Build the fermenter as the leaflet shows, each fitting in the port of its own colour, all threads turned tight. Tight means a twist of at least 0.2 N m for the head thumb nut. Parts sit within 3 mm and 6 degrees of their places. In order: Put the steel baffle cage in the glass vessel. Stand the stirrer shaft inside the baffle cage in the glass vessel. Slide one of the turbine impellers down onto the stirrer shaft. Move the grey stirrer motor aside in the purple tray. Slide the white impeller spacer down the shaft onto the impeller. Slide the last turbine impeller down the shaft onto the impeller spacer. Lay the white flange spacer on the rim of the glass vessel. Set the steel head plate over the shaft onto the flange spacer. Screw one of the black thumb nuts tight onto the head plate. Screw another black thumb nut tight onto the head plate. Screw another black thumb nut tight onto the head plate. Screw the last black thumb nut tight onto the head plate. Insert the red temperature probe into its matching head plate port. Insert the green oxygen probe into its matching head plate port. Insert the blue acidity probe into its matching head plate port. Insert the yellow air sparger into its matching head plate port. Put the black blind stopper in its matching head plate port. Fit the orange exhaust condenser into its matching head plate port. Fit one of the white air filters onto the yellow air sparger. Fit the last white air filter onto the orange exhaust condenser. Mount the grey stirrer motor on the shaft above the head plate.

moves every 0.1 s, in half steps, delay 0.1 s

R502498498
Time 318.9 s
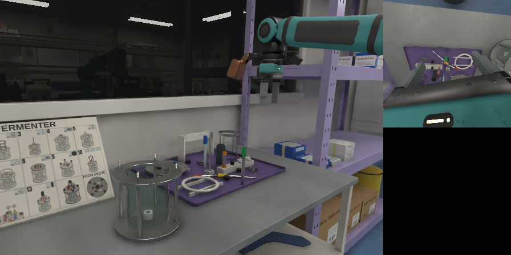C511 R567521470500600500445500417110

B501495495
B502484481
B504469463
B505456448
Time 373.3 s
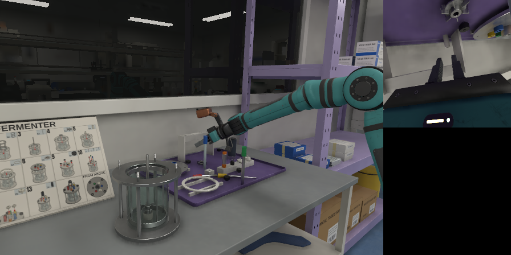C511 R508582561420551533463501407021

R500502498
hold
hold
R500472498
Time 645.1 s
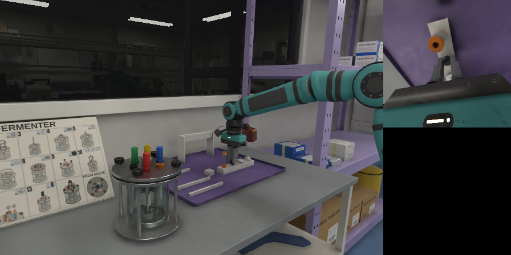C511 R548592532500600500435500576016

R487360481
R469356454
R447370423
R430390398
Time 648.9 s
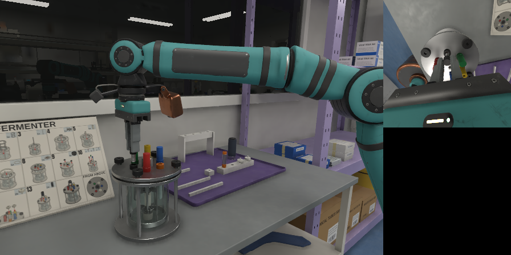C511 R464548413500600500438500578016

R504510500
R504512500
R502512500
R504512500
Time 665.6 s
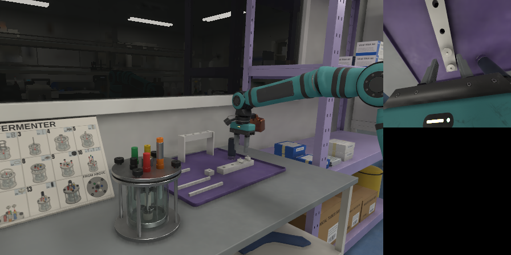C511 R559583542500600500435500576044

hold
hold
R498498496
hold
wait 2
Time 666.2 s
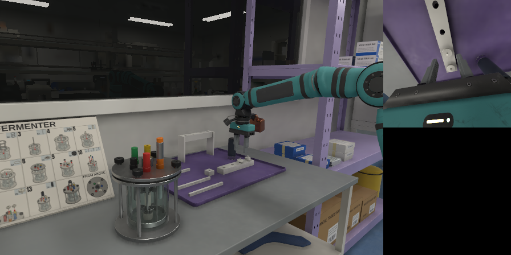C511 R559583541500600500435500576044

hold
R502516498
R502536498
R502554498
R502558498
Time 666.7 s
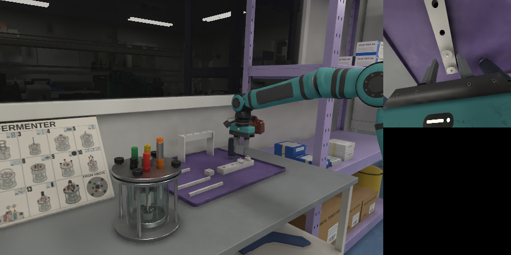C511 R559587541500600500435500576044

R500550498
R502538498
hold
R502508498
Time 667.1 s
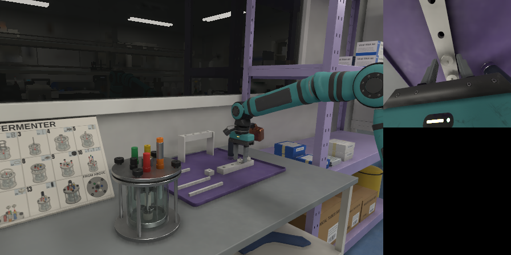C511 R559595541500600500435500576044

hold
hold
hold
R500498498500500500460
R500498498500500500460
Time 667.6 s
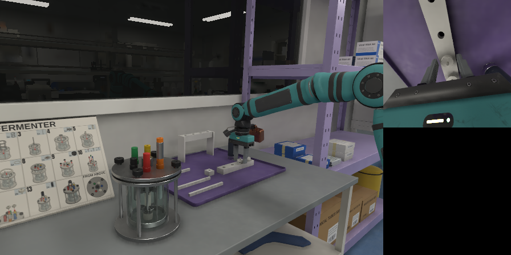C511 R559596541500600500435500576043

R500498500500500500466
hold
R498482496
R496456492
R483422475
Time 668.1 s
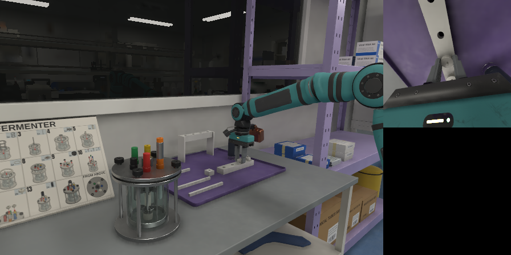C511 R559595541500600500435500576026

R463396450
R441386423
R424394400
R411408385
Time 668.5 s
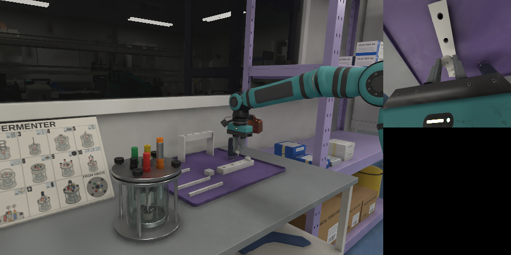C511 R554581535500600500435500576026

R405422375500502500500
R400432372
R398438370
R398444368498502502500
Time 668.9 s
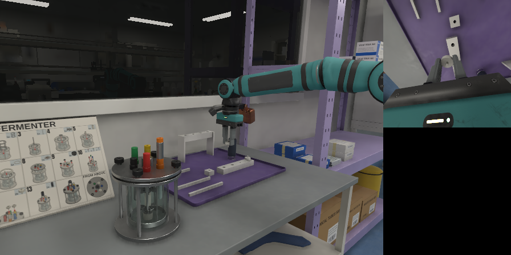C511 R539568516500600501436500576026

R398448368
R398448366
R398448366
R398446366498502500500
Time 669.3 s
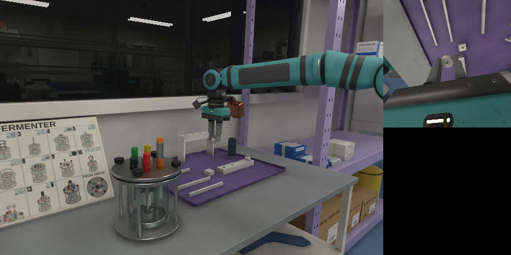C511 R523559495500600501436499577026

R396446368
R396448368
R396448368498502502500
R398448368
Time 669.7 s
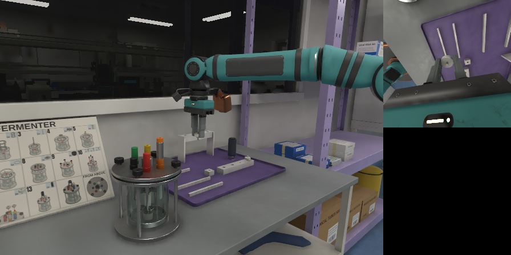C511 R506551474500600501437500578026

R398448368
R398452368
R398456368498502500500
R405464375
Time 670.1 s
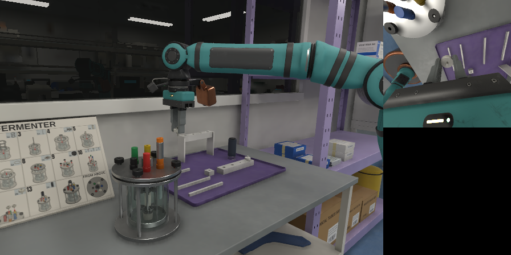C511 R489543452500600501438499578026

R415474389
R433490412
R454504439
R472512464
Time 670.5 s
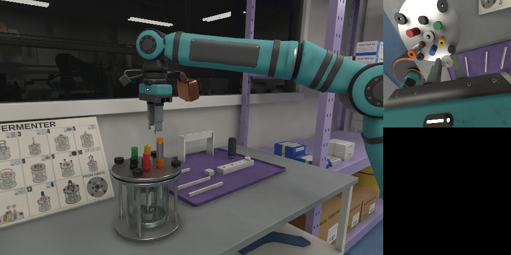C511 R475538434500600501438500579026

hold
hold
hold
R502498498
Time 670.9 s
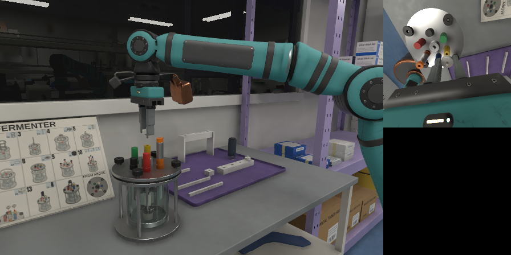C511 R471540429500600500438500579026

hold
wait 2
R504496502
R506496502
hold
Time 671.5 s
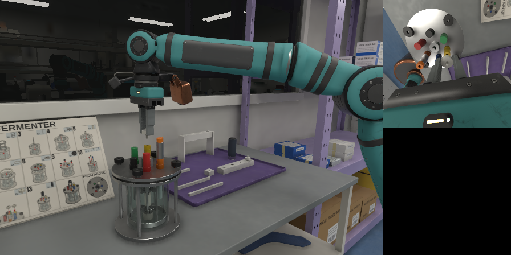C511 R471540429500600500438500579026

hold
hold
R504506500
R504514498
R504518498
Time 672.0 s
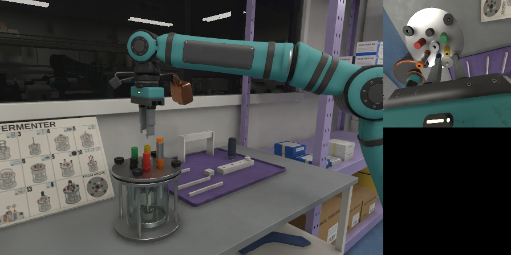C511 R471540429500600500438500579026

R502516498
R502510500
hold
hold
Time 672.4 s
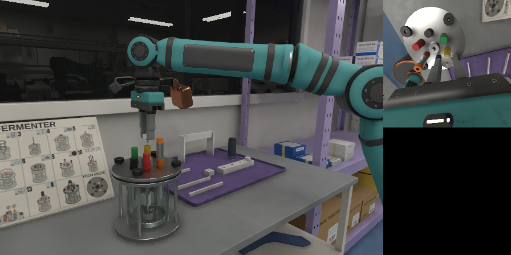C511 R471543429500600500438500579026

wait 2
R504500500
R504506500
R504510500
R502512500
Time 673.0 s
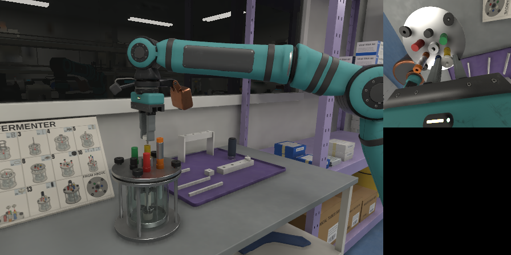C511 R471544429500600500438500579026

R502512500
R504512500
hold
hold
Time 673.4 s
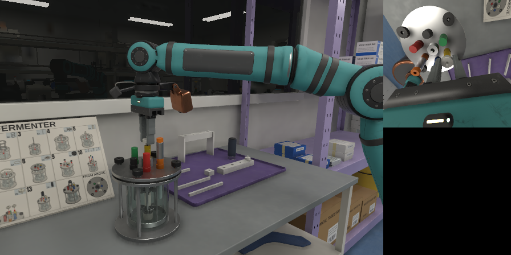C511 R471547429500600500438500579026

hold
hold
R502498500500500502510
R502496500500500502508
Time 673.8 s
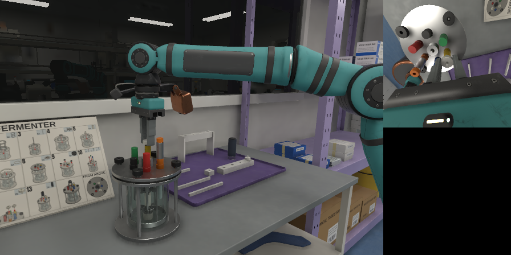C511 R471547429500600500438500579026

hold
R502496498500500500500
R506484504
R513462511
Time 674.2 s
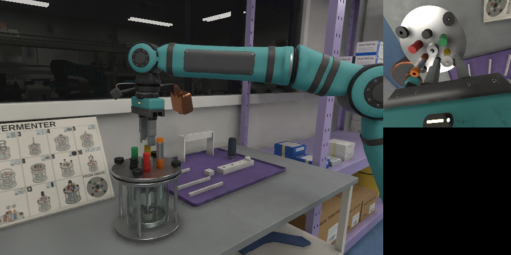C511 R471547429499600500438500579034

R534446536
R562446568
R586464601
R599488618500498500500
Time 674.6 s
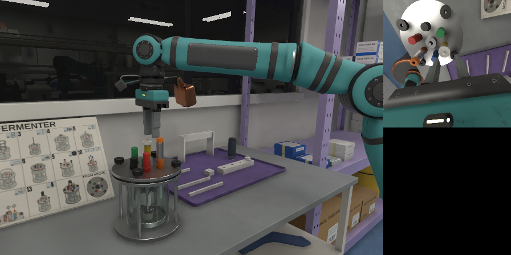C511 R475541434499600500438500579034

R606510626500498500503
R608526628
R608536628
R608540626
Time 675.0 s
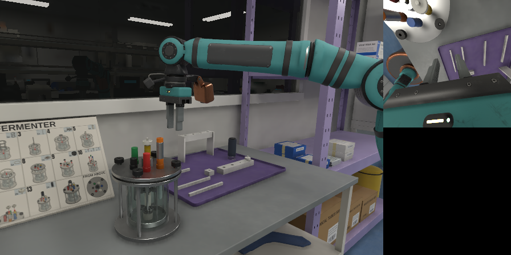C511 R491541454499600499438500578037

R608542626502498500500
R608542626
R608542628502498498503
R608544628
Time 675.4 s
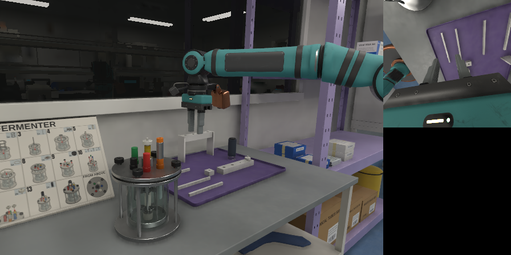C511 R508548474499600499437500578037

R608546628
R608544628
R608542626502498500500
R608542626
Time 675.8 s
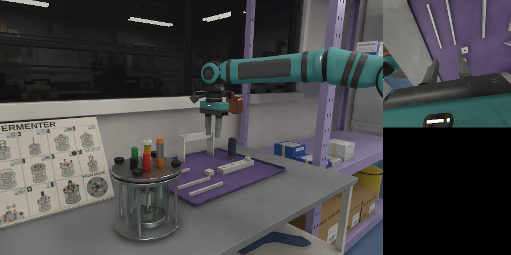C511 R524555495500600499437501577040

R608544628
R608544628502498500503
R608546628
R606548626
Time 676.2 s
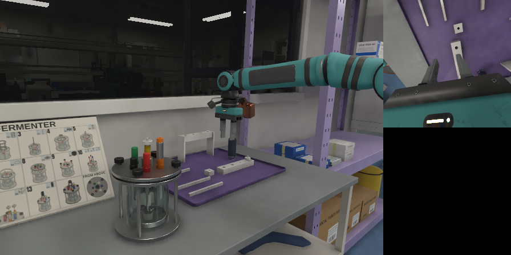C511 R541563516499600499436500577043

R603550624
R601554622
R593556611
R580558594
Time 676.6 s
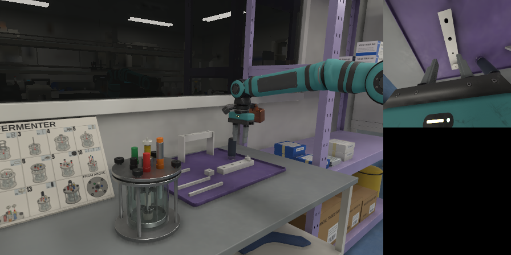C511 R558571536499600499435500576043

R558554571
R539546546502498498500
R521536525
hold
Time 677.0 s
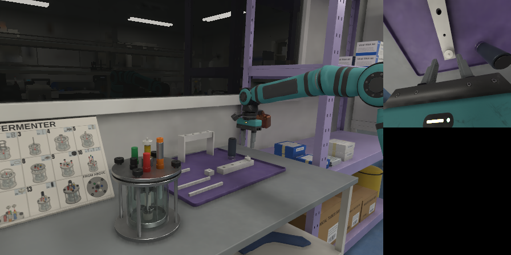C511 R569580549499600499435500576043

R504508502
hold
hold
hold
